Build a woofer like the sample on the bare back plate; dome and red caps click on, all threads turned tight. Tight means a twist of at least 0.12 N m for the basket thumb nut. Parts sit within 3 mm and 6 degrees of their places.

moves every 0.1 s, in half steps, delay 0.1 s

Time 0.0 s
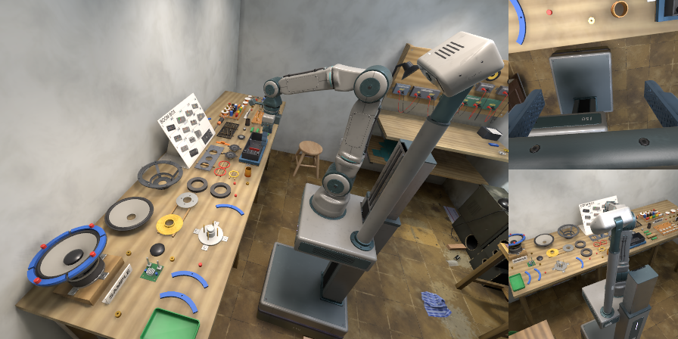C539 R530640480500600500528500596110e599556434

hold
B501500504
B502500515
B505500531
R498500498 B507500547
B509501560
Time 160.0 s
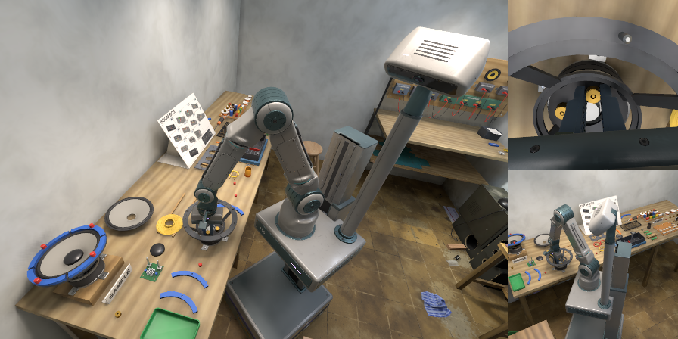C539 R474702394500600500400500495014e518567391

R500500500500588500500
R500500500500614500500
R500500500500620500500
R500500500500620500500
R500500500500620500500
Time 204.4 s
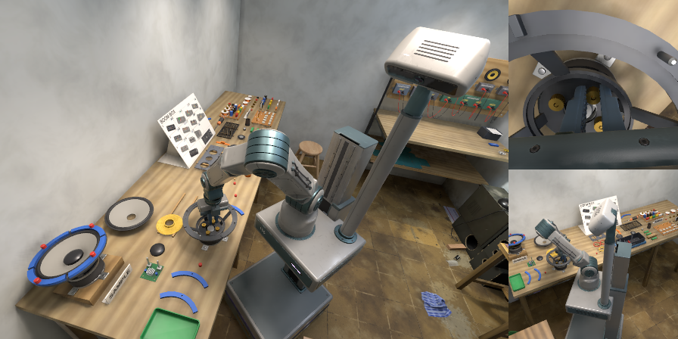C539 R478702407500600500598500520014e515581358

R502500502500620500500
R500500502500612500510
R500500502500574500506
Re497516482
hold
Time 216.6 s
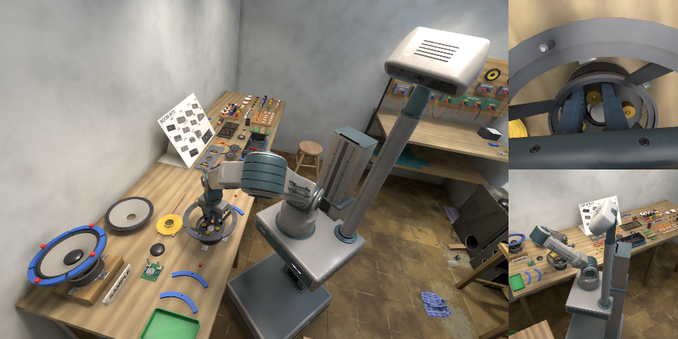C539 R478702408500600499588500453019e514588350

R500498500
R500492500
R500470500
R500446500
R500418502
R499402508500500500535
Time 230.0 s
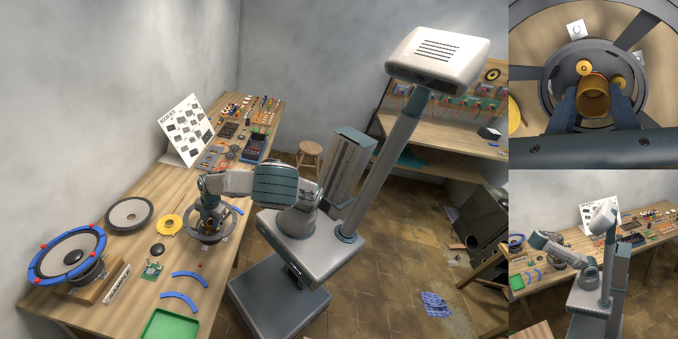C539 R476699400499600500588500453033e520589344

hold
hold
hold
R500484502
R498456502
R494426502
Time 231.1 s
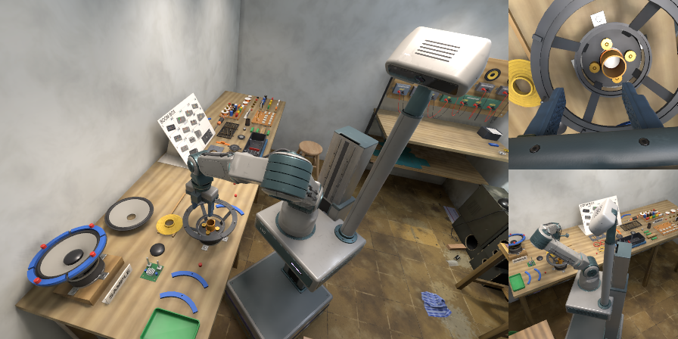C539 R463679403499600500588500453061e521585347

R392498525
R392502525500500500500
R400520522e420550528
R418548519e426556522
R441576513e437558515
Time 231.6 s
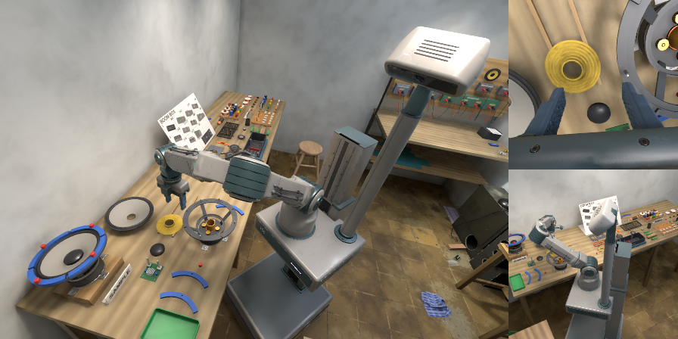C539 R438682409500600500588500453061e501596354

R459590509e447556512
R475588506e459550507
R486574503e470540504
R494548502e482526501
R498522500
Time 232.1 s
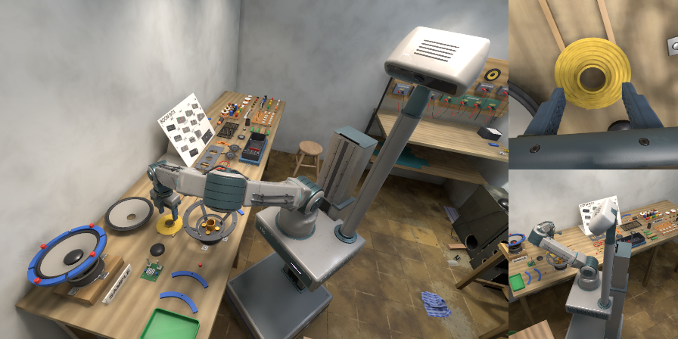C539 R431701411500600500588500453061e491608356

R500506500
hold
hold
R500520498
R500542498
R500548498
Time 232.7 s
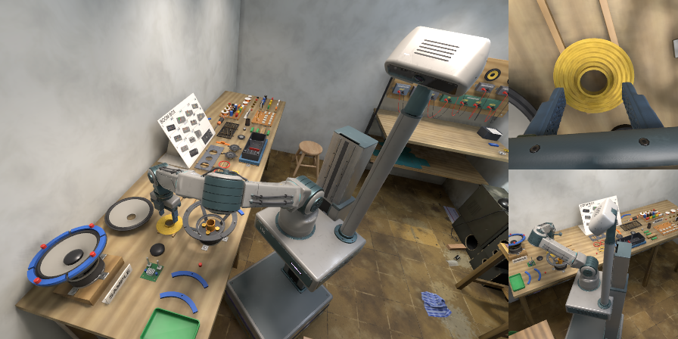C539 R431705410499600500588500453061e490610356

R498538500
R500520500
R500508500
hold
R500500500500500500495
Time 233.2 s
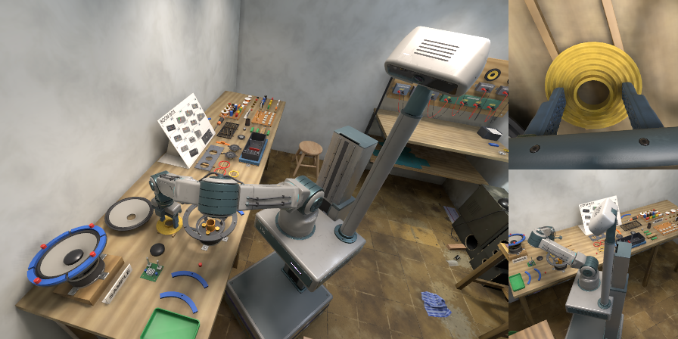C539 R431711410500600500588500453061e488613356

R500500500
R500500500500500500495
hold
R500498500500500500495
hold
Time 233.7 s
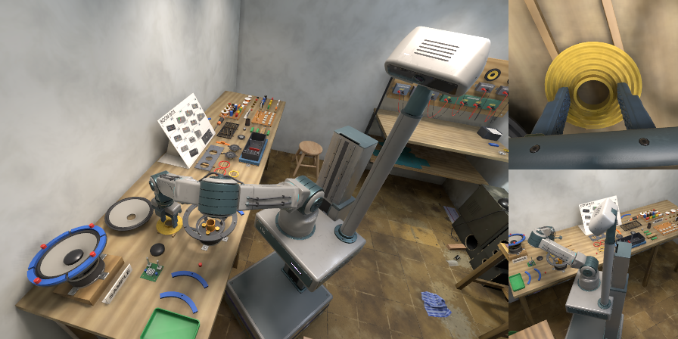C539 R431711410500600500588500453046e488613356

R500500500500500500495
hold
R500500500500500500495
hold
R500500500500500500495
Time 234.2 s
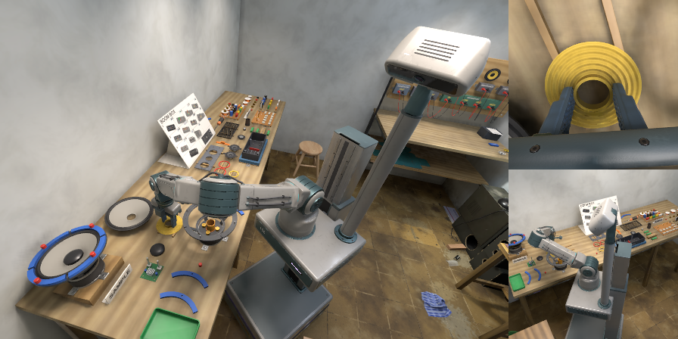C539 R431711410500600500588500453041e488612356

hold
R500500500500500500504
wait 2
R500470500
R502436500e518470497
R504402500e530454496
R508390499e536448499
R512382497e542442499
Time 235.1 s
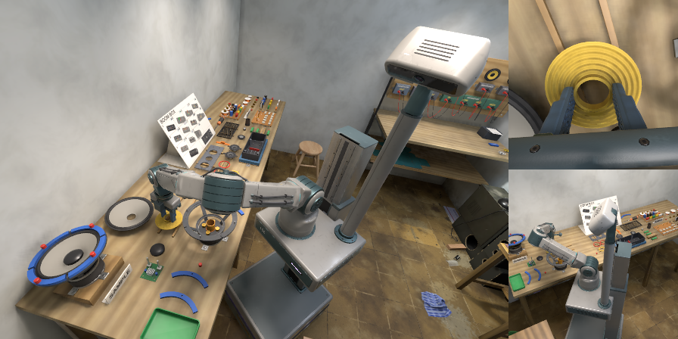C539 R432697410499600500588501453041e494604356

R525388494
R555420488
R588456481
R608484477e581452466
R615494473e585458465
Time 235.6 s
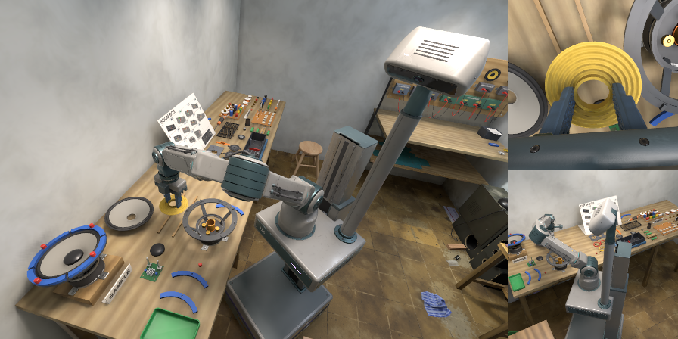C539 R445677407499600500588501453041e510589351

R617502473e589464469
R614508475e588468475
R600530478
R578552482
R545564490
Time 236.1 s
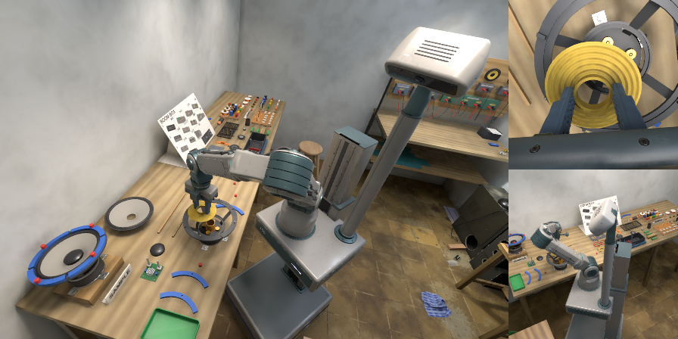C539 R472681401499600499588500453041e529583346

R518558497
R504538500
hold
R500502500
hold
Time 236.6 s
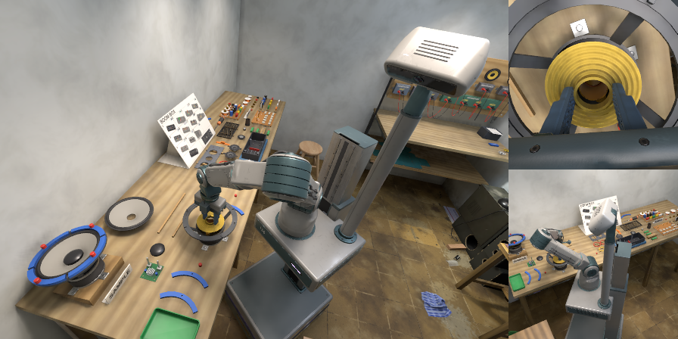C539 R476691400500600500588500453041e526584345

hold
hold
hold
R498504500
R498508498
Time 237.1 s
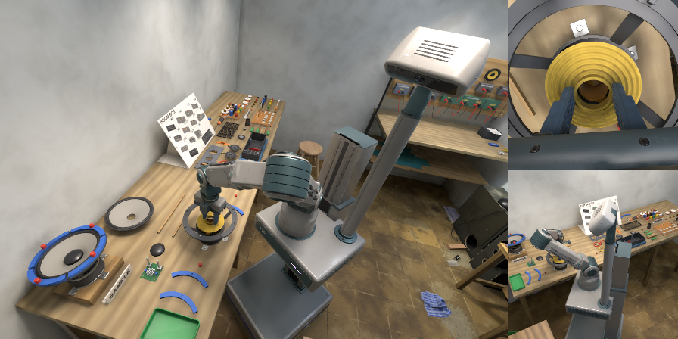C539 R476691400500600500588500453041e525585345

R500510498
R500510500
R500512502
R500512502
R500510500
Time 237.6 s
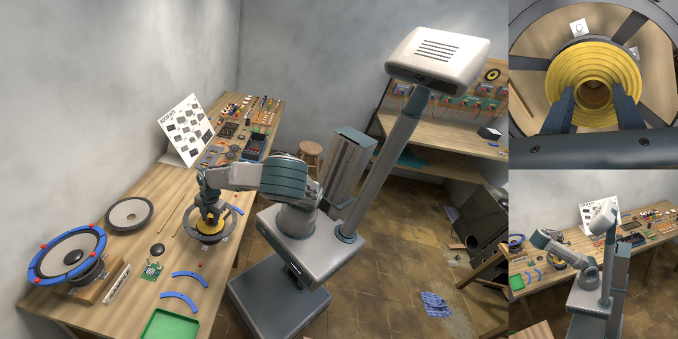C539 R476694400500600500588500453041e523586345

R500510500
R500512500
R502512500
R502510500
R500510500
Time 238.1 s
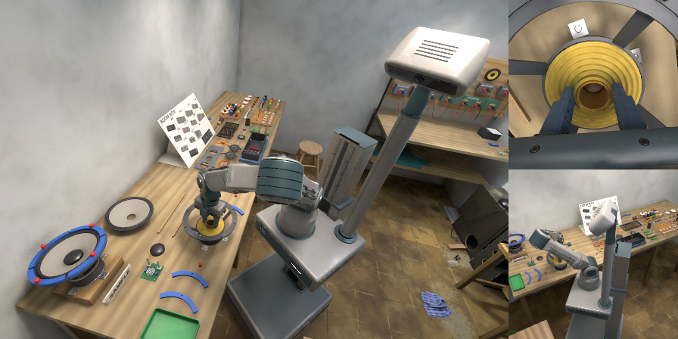C539 R476696400500600500588500453041e522587345

hold
hold
R500500500
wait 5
R500500500500500500513
hold
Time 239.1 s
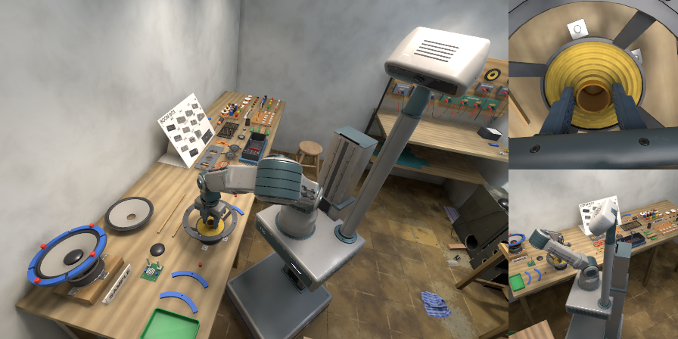C539 R476697400500600500588500453054e521587345

hold
hold
R500490500
R500464502
R492434501
R478414504
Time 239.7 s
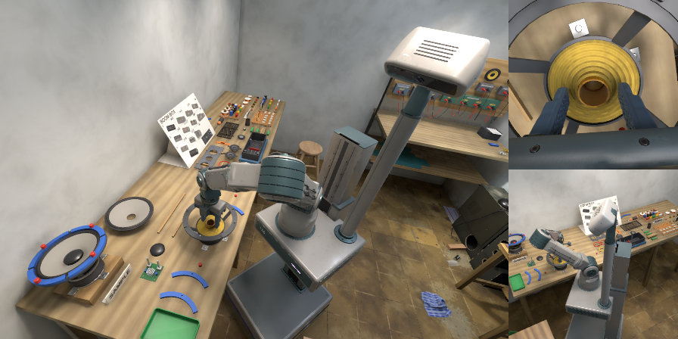C539 R476691400500600499588500453054e525584346

R453418508500500498495
R422444516e463512511
R396474522500500500495e427530514
R384494523
R386502521500500500495
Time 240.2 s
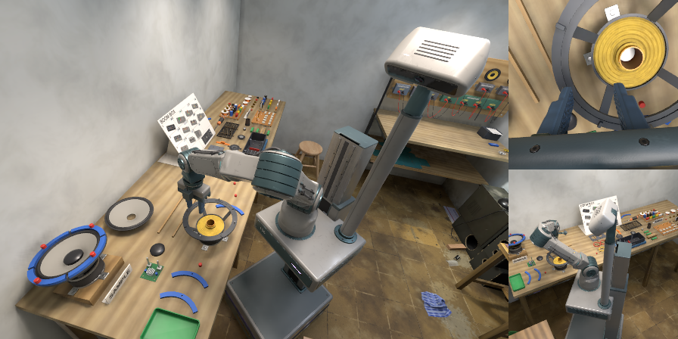C539 R456678404500600500588500453044e516587349

R386510521
R386518521500500500495
R388526521
R392534521498500502495e419564540
R392542519
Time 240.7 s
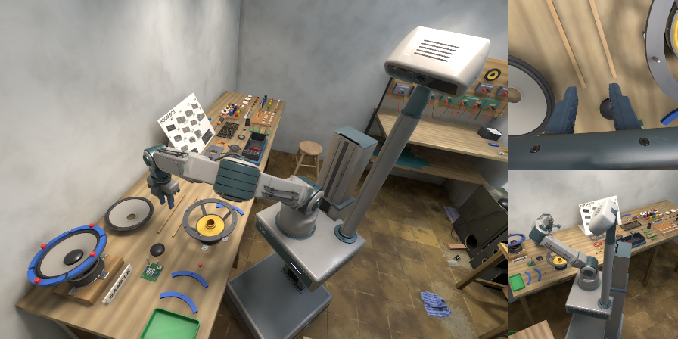C539 R428683409501600500588499453029e494600358

R392544521500500502495
R392544519
R394544520500500502495
R398544518
R404540518498500502495
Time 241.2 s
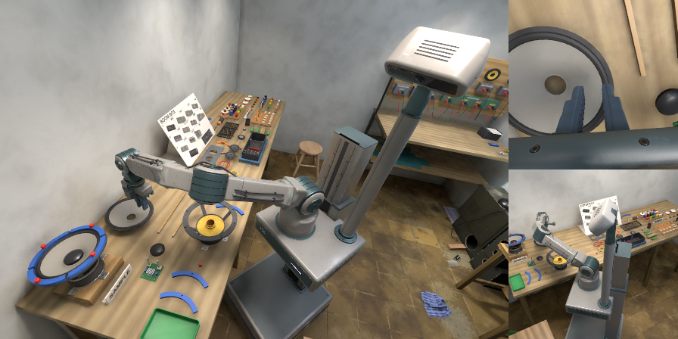C539 R401693414501600500588499453019e477619373

R420532516
R443524511500500502496
R470512504
hold
hold
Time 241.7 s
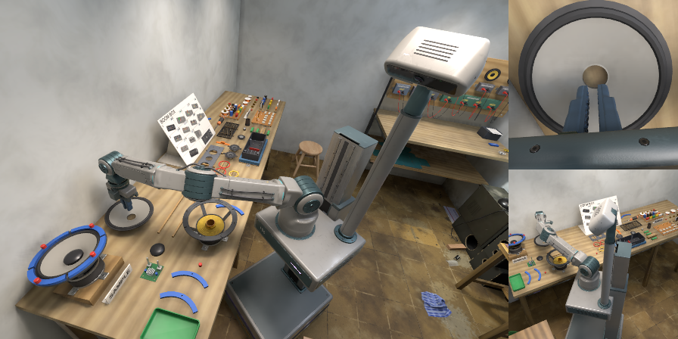C539 R389699417501600500588499453009e470630386

hold
R500528498500500502500
R502552496500500502503e497526486
R504560496500500502503
R502546498500500502496
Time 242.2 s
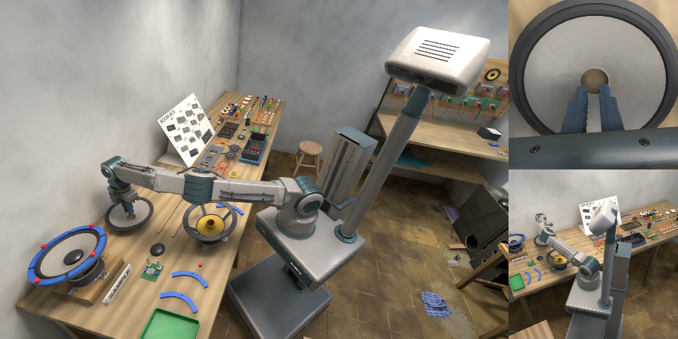C539 R389707416500600500589500453012e470633383

R502534498
R502526498
R500514498
hold
hold
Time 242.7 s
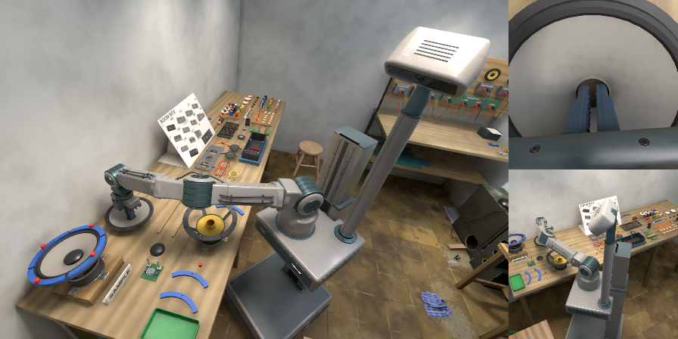C539 R390712416499600500589501453006e470636383

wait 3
R500500500500498500512
R500500500500494500500
R500500500500492500500
R500500502500492500500
hold
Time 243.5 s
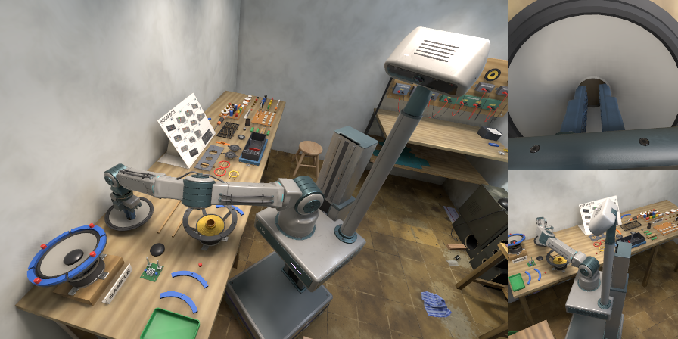C539 R390712416499600500591501457013e470635383

hold
R500500500
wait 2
R504470500
R510438499
R531414492
R557416485e535424445
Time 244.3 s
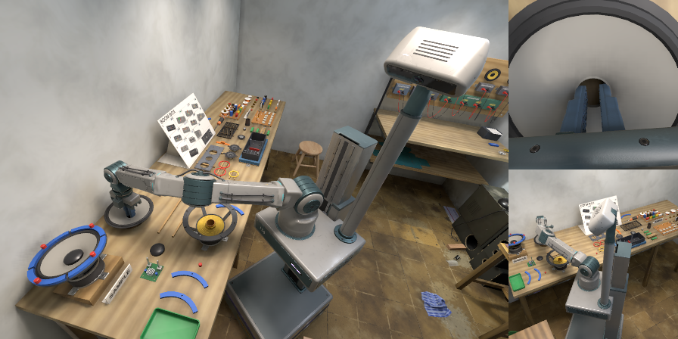C539 R391704416499600500591501458013e472628381

R578424480e548418430
R592432477e558416428
R598440478500500498500e564420433
R602444476
R602450476
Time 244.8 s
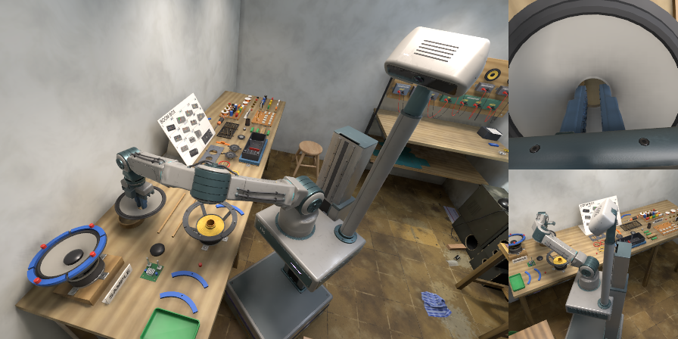C539 R412687411499600499591501458013e487607364

R606456475
R608468475
R613480473e584446455
R615490473e586454457
R615496473e587456461
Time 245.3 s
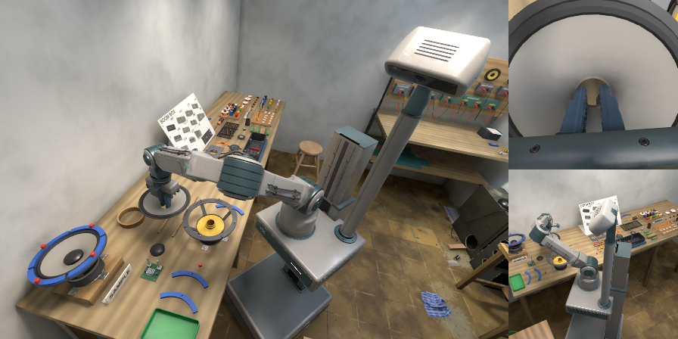C539 R439679404499600499591501458013e507592352

R615498473
R613502473
R608510475
R598520478
R567534485
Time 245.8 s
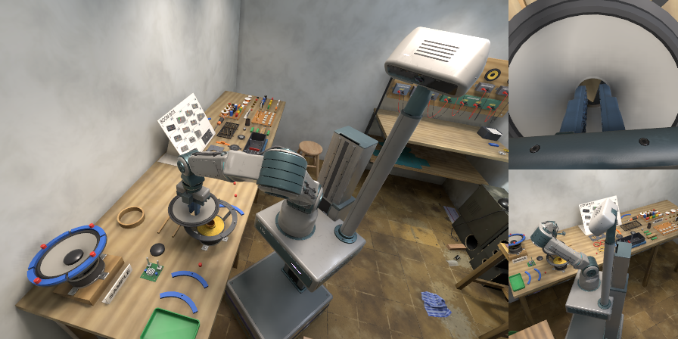C539 R467680398499600499591500458013e529581347

R537542491e507510485
R512532497502500498500e493514487
R504514498
hold
hold
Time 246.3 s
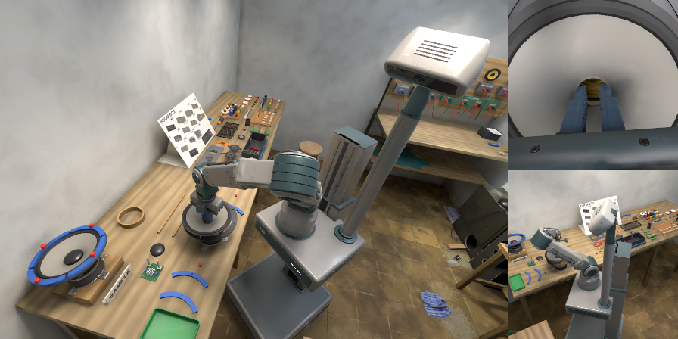C539 R474686396500600500591500458013e530583345

hold
hold
R507512517498500502500
R514524527
R512532525
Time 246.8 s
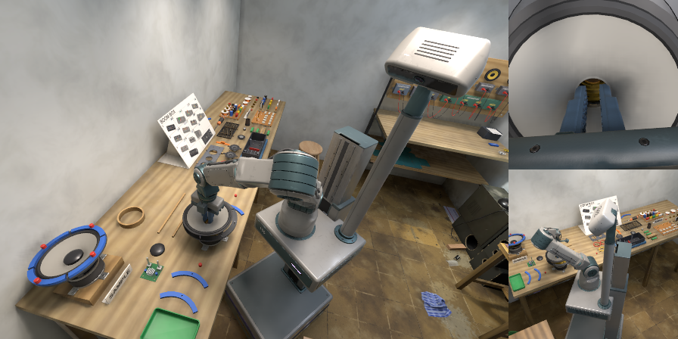C539 R475689399499600499591500458013e527582347

R507530511
R502520502
hold
hold
hold
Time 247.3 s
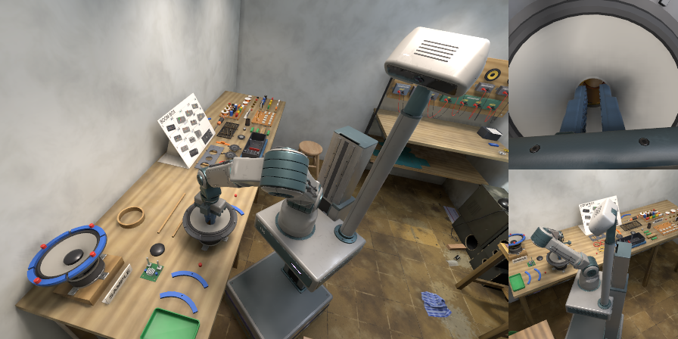C539 R476693400499600499591500458013e524583348

hold
R500502500
R500506498
R500508498
R500506500
R500500500
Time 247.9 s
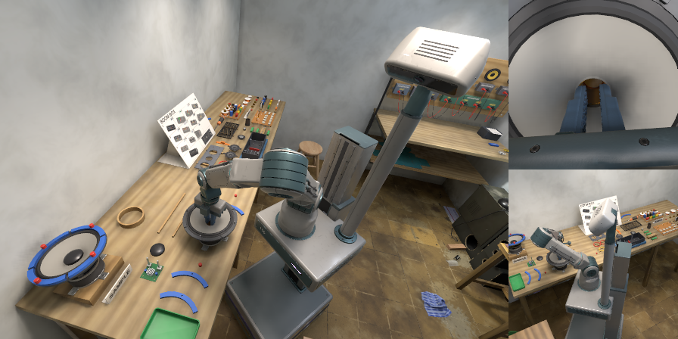C539 R476694400499600499591500458013e524583348

hold
hold
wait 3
R500500500500500500493
R500500502500500500493
R502502500500500500505
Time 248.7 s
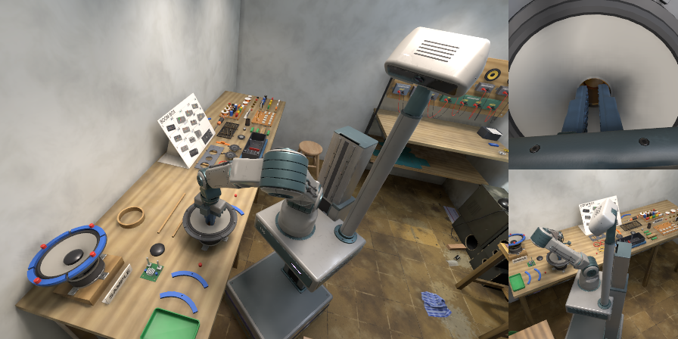C539 R476694400499600499591500458003e524583348

hold
hold
hold
R498470500
R492442497
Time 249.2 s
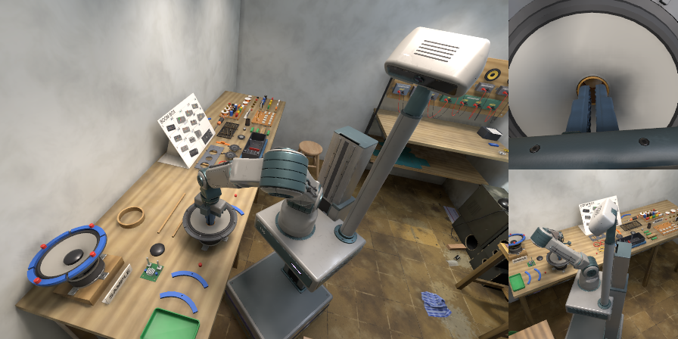C539 R476693400499600499591501458005e525583348

R469426487500496500500
R444434477500494500540
R416456467500492500540
R405480460500490500540e459532487
R397498458500488498527e443544485
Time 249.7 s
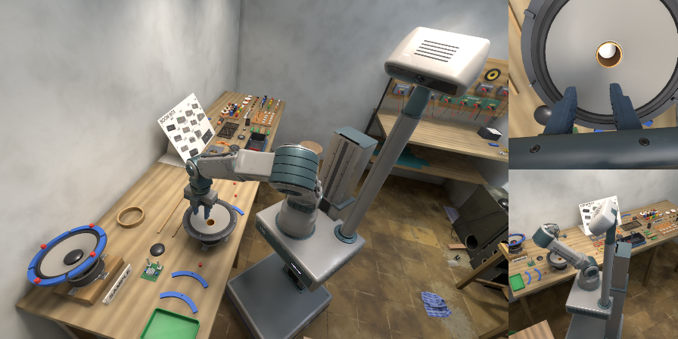C539 R463679395499600499592501462059e526583347

R397508458500490498500e437548491
R397516458500490500500e436548497
R399524458500490502500e436550499
R405540460500488502500e436556499
R418558467500490500500e438560501
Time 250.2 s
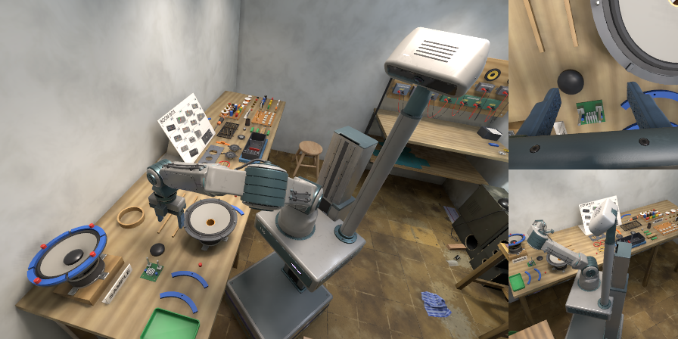C539 R438682384500600500596500471072e509596345

R444578477e446560498
R469588487e460554495
R488582495e472544494
R498564500498500502500e482532497
R500536500
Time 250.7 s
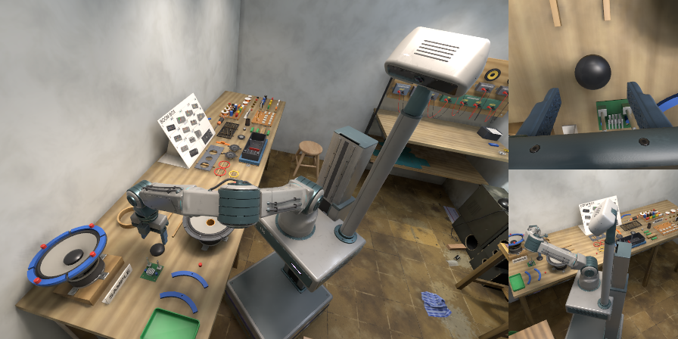C539 R427701380500600500597500474072e500609344

hold
hold
hold
R502524500
R502546500
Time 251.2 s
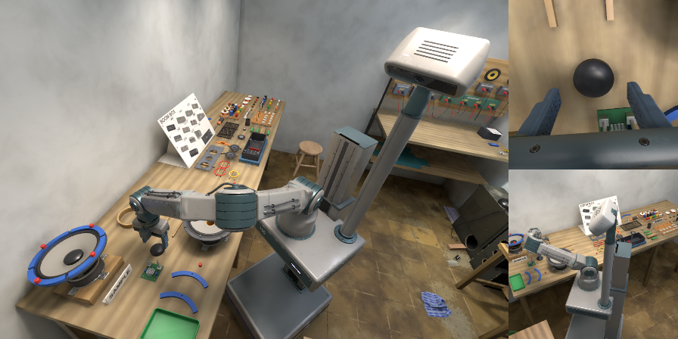C539 R427705380500600499597500474072e499610344

R502554502
R500538502
R500520500
hold
hold
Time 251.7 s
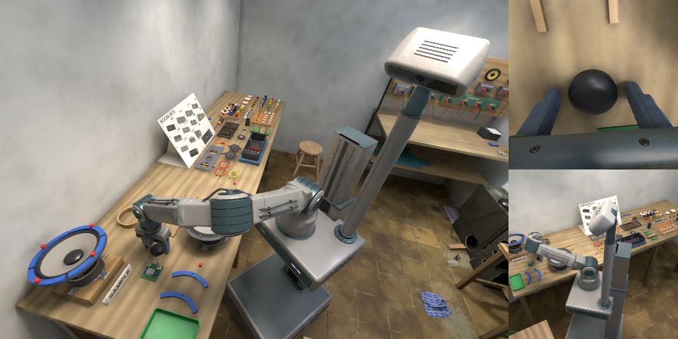C539 R428713380500600499597500474072e497614344

R500500500502500500495
hold
R500500500500500500495
hold
R500500500500500500495
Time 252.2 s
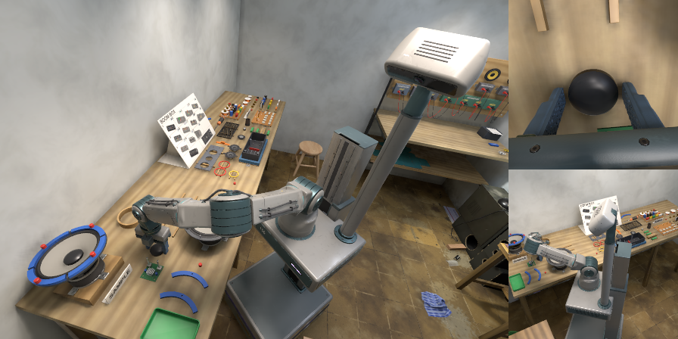C539 R427713380500600500597500474062e497614344

hold
R500500500500500500495
hold
R502498500500500500495
hold
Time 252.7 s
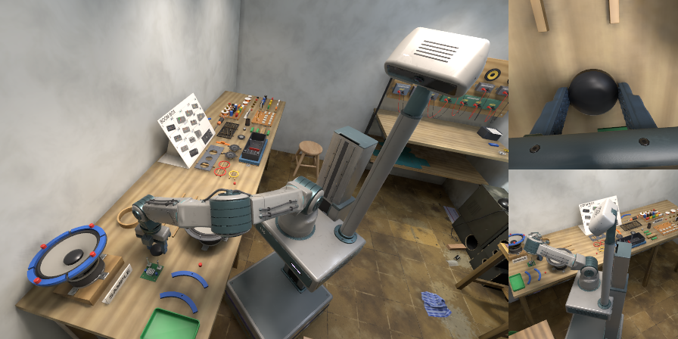C539 R428713380500600500597500474053e497614344

R500500500500500500495
hold
R500500500500500500504
hold
hold
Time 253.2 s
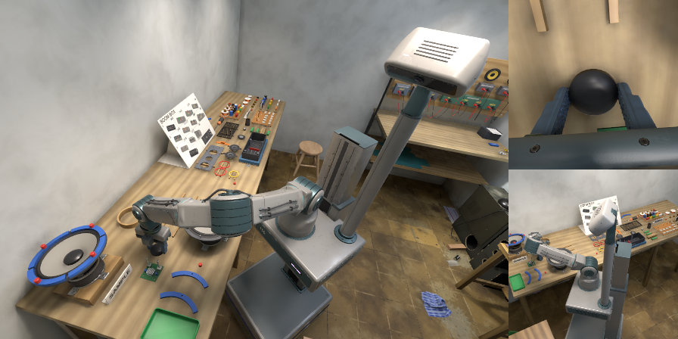C539 R428713380500600500597500474052e497614344

hold
R500468500
R500434500
R500402500e526454504
R502392502e530450504
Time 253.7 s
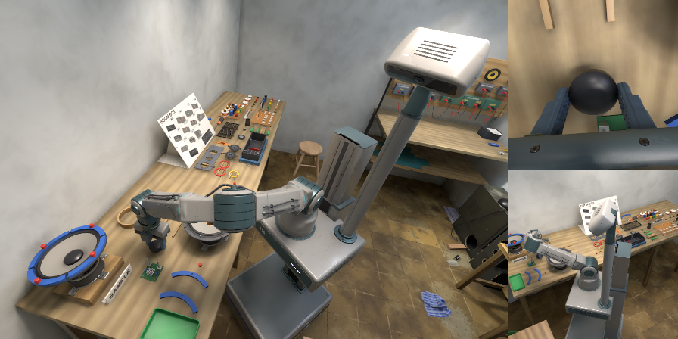C539 R428702380500600500597500474052e500608345

R515388507e538442507
R535394515e548436508
R568424530e558436505
R591456539e564438503
R607482545e564442503
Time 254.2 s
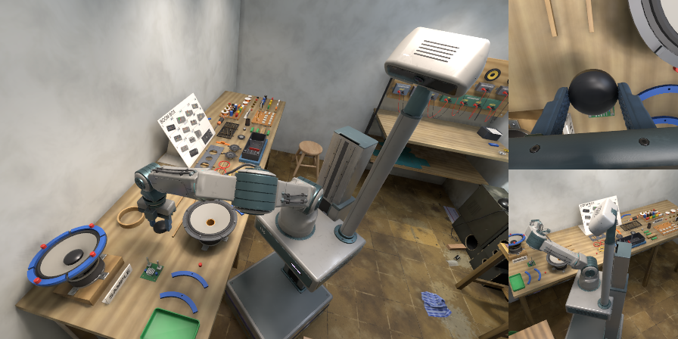C539 R440681385499600499597501474052e513593346

R611492547e564448507
R611498547e561452511
R611502547e559456515
R605512545e551460516
R595524540e537470515
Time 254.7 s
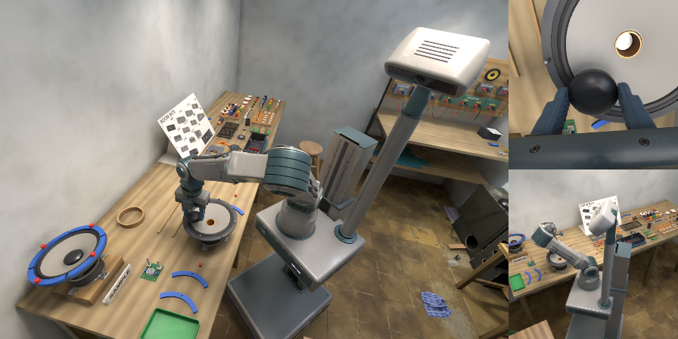C539 R467680397499600499597500474052e528580349

R564540527
R535548515
R512536505
hold
hold
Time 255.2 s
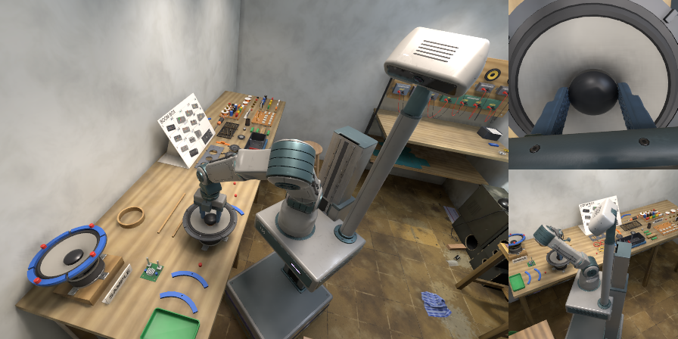C539 R476689401500600500597500474052e528579351

hold
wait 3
R498504500
R498510500
R498514500
R500512500
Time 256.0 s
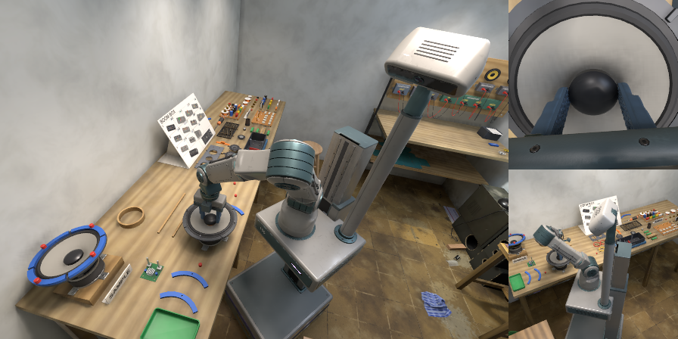C539 R476690400500600500597500474052e526580351

R500510500
hold
hold
R500500500
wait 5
R500498500500500500510
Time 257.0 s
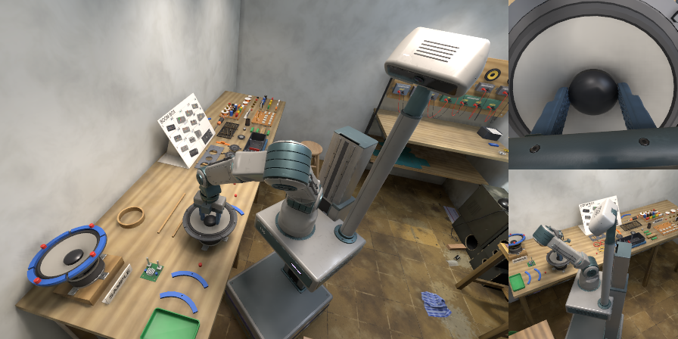C539 R476691400500600500597500474052e526580351

R500494500500500500507
R500484500
R500472502500500500460
R502476502500500500460
R500490502500500500471
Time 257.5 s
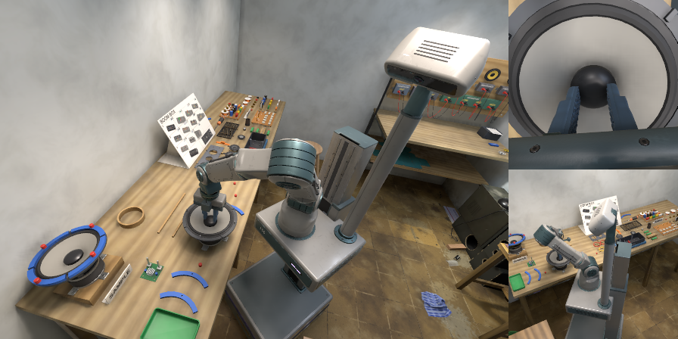C539 R476687401500600499597500474019e529578351

hold
hold
hold
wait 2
R500502500
R500506500
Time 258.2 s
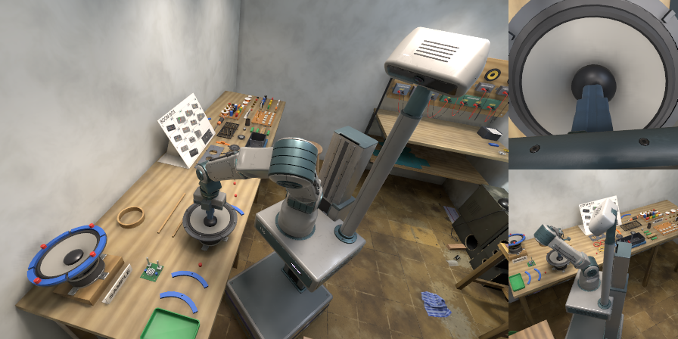C539 R476687401500600500597500474000e529578351

R500510500
R500510500
R500510500
R500512500
R500514500
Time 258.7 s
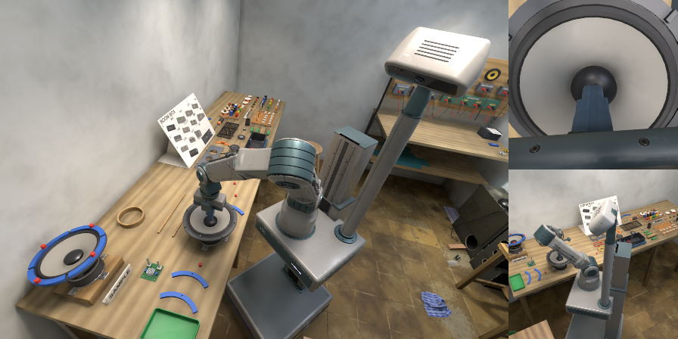C539 R476688401500600500597500474000e528579351

R500516500
hold
hold
R502518498
R502522498
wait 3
